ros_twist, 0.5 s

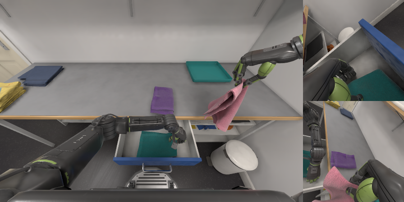R 393 -322 1120, 0 1 -100, 64 77 1, 0, tips 17 33 124, 21 48 125, 4 45 124, -13 48 122, -28 49 110. L 332 -152 703, 0 21 -98, 0 98 21, 47, tips 15 -16 124, 21 -78 126, 4 -78 125, -13 -78 122, -28 -80 110. Base. Head 0 49. Camera 100 -3 1354, 66 0 -75, 0 -100 0

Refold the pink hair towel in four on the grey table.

right_twist: {linear: {x: 0.000, y: 0.001, z: 0.000}, angular: {x: 0.00, y: 0.00, z: 0.00}}
right_gripper: {position: 0.000}
right_thumb: {thumb_x: 0.000, thumb_y: 0.000, thumb_z: 0.000}
right_index: {index_x: 0.000, index_y: 0.000, index_z: 0.000}
right_middle: {middle_x: 0.000, middle_y: 0.000, middle_z: 0.000}
right_ring: {ring_x: 0.000, ring_y: 0.000, ring_z: 0.000}
right_little: {little_x: 0.000, little_y: 0.000, little_z: 0.000}
left_twist: {linear: {x: -0.001, y: 0.020, z: 0.123}, angular: {x: -0.18, y: -0.01, z: 0.00}}
left_gripper: {position: 0.047}
left_thumb: {thumb_x: 0.000, thumb_y: 0.000, thumb_z: 0.000}
left_index: {index_x: 0.000, index_y: 0.000, index_z: 0.000}
left_middle: {middle_x: 0.000, middle_y: 0.000, middle_z: 0.000}
left_ring: {ring_x: 0.000, ring_y: 0.000, ring_z: 0.000}
left_little: {little_x: 0.000, little_y: 0.000, little_z: 0.000}
cmd_vel: {linear: {x: 0.000, y: 0.000}, angular: {z: 0.000}}
head: {pan: 0.00, tilt: 0.00}
